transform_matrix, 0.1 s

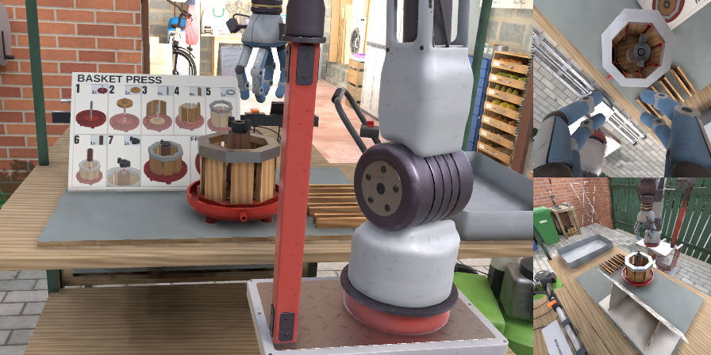R 653 165 298, 1 0 -100, 76 -65 0, 52, tips 18 -34 146, 18 34 146, -18 35 146, -18 -34 146. Base. Camera -410 334 472, 94 -16 -31, -16 -99 5
matrix: 0.654 0.756 0.006 0.653 0.756 -0.654 -0.001 0.165 0.003 0.005 -1.000 0.298; gripper: 0.052; thumb: 0.018 -0.034 0.146; index: 0.018 0.034 0.146; middle: -0.018 0.035 0.146; ring: -0.018 -0.034 0.146
base: 0.000 0.000 0.000

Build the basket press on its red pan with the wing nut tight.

done
